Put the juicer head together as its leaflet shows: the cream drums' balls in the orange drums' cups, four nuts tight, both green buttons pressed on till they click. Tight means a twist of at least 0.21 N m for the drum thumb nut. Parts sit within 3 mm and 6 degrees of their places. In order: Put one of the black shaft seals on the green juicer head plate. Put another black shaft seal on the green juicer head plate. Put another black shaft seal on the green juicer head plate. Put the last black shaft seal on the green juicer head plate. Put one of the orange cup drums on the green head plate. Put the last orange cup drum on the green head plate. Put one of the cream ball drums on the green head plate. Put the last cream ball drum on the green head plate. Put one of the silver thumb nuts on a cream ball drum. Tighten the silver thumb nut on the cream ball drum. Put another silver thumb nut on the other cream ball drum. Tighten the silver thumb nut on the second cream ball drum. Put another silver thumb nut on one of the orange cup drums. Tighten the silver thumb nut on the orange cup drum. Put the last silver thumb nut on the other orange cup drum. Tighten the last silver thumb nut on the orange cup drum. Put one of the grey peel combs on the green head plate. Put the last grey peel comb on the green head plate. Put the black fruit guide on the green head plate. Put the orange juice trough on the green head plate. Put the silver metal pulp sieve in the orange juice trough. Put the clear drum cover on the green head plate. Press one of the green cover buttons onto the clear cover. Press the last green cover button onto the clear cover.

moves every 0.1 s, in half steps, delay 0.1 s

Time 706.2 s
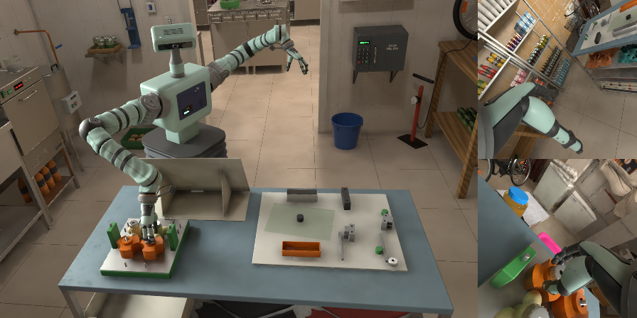C532 R406725498500600500487500401033t513517604i521562606m505565606e353652562 L556670720500600500422500562081t513510603i518411604m503411605e498657788

R454496515m500493498
R457496511i499499499
R471498481i498494499m499494498
R492496459i498492499m499500500
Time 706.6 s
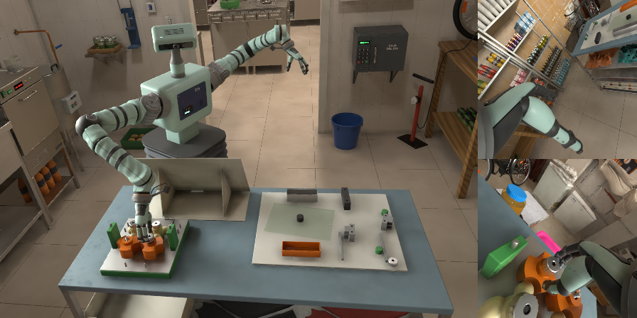C532 R400725499500600500487500401035t513517604i522567606m506562605e348649565 L556670720500600500422500562081t513510603i518411604m503411605e498657788

R518498473i500498500m500502501
R534498493
R538496494t503502500i500501500
R538496496t506505500
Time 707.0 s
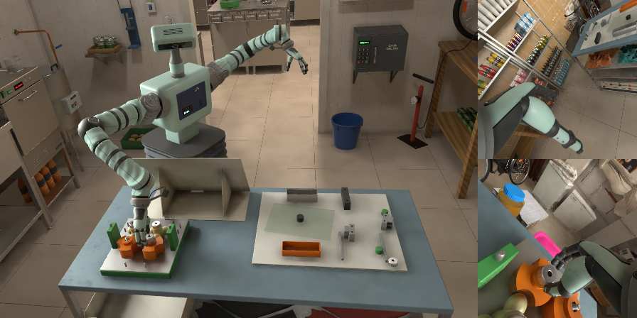C532 R401725494500600500487500401034t507514604i520560605m505561605e352652562 L556669720500600500422500562081t513510603i518411604m503411605e498657788

R530498523t507509500
R510498541t504507500
R480496528t501502500
R459496512t499499500
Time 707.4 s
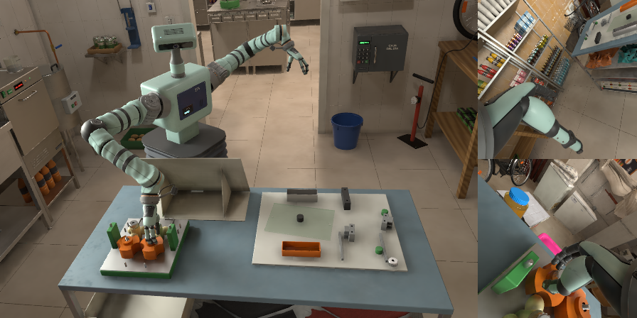C532 R407725498500600500487500401030t514519604i520561605m506562606e353653562 L556670720500600500422500562081t513510603i518411604m503411605e498657788

R448498511m499495499
R455498509m499493498
R473498482
R494498462i499494499m500499500
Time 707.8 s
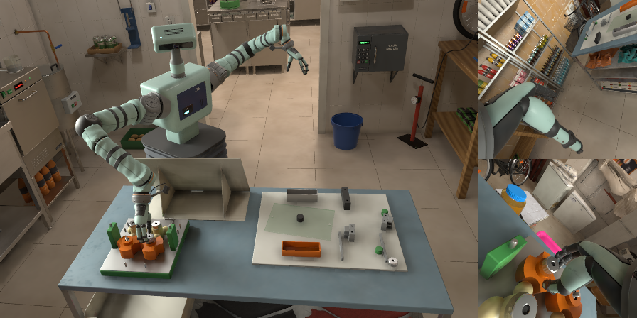C532 R399725499500600500487500401033t513518604i521566606m506561605e348649565 L556669720500600500422500562081t513510603i518411604m503411605e498657788

R518498473i500498500m500501500
R535498491
R541496492i500501500m500501500
R538496496t506505500
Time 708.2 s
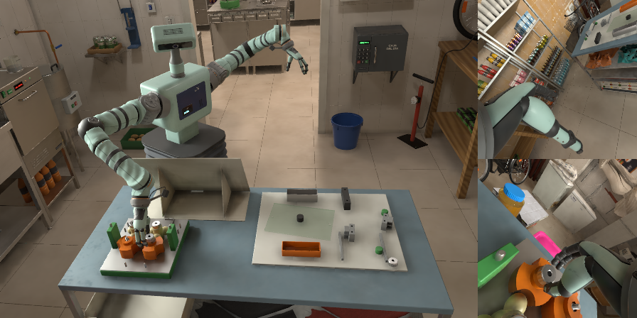C532 R401725494500600500487500401034t507514604i520560605m506561605e352652562 L556669720500600500422500562081t513510603i518411604m503411605e498657788

R528496522t507509500
R512496541t505508499
R482496529t501502500
R459496512t499499500
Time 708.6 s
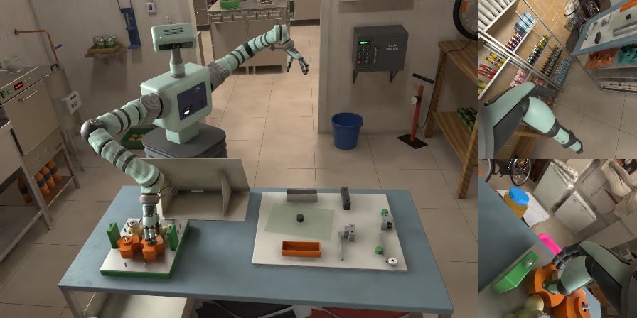C532 R407725498500600500487500401030t514519604i520561605m506562605e353653562 L556670720500600500422500562081t513510603i518411604m503411605e498657788

R448498511m499495499
R455498509m499493499
R471498481i499494500
R494496460i499493500m500499500
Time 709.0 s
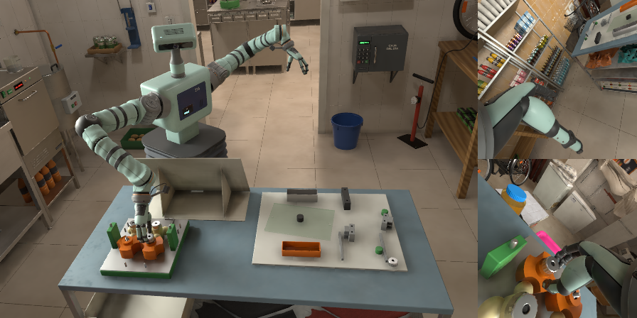C532 R399725499500600500487500401033t513518604i521566605m506561605e348649565 L556669720500600500422500562081t513510603i518411604m503411605e498657788

R520498474i500498500m500501500
R535498491
R541496492i500501500
R538496496t506505500
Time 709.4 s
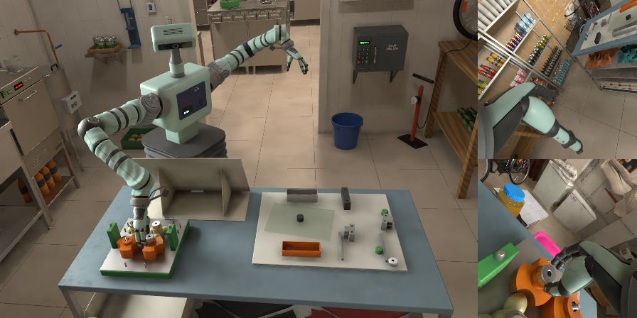C532 R400725494500600500487500401032t509515604i520560605m506560605e352652562 L556669720500600500422500562081t513510603i518411604m503411605e498657788

R528498522t507509500
R512498541t504508499
R482496529t501502500
R459496512t499499500
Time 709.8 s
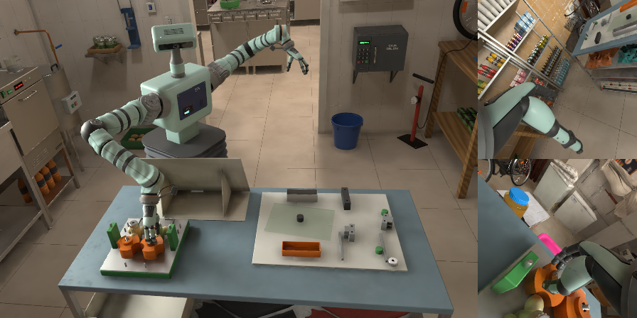C532 R407725497500600500487500401030t513518605i520561605m506561605e353653562 L556670720500600500422500562081t513510603i518411604m503411605e498657788

R448498511m499495499
R455498509m499493499
R471498481i499494499
R494496460i499493499m500499500
